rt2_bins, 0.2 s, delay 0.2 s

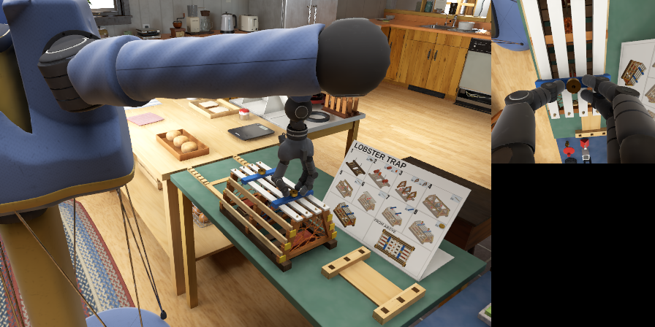R 628 -264 981, 2 1 -100, 100 3 2, 29, tips 0 -26 176, 15 25 178, -15 25 178. Camera 96 -1127 1575, 35 82 -45, 92 -39 1

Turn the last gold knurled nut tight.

0 128 127 129 128 128 197 205 128 128 128 128 128 128 128 128 128
